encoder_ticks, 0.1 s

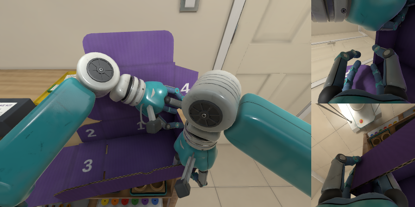R joints 19 11 -48 105 22 -108 41, 301 -82 21, -2 -1 -100, 96 29 -2, 9, tips 0 -15 119, 0 0 114, 0 8 119, -17 0 120. L joints 14 -6 -22 94 45 -72 -7, 408 -68 116, 16 -82 -54, -77 24 -59, 40, tips 0 37 128, 16 0 123, 0 -16 123, -37 0 128. Torso joints 605. Base. Head 0 40. Camera 161 0 349, 76 0 -65, 0 -100 0
2260,2171,1506,3239,2301,818,2510,9,0,-15,119,0,0,114,0,8,119,-17,0,120,2211,1982,1799,3116,2555,1234,1967,40,0,37,128,16,0,123,0,-16,123,-37,0,128,605,0,0,2048,2048,2505

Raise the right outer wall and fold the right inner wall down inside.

2255,2170,1508,3239,2297,819,2517,0,0,-1,111,-16,2,101,1,-23,85,11,3,102,2186,2009,1814,3163,2574,1205,1960,8,0,11,119,4,0,117,0,-5,117,-5,0,117,606,0,0,2048,2048,2505
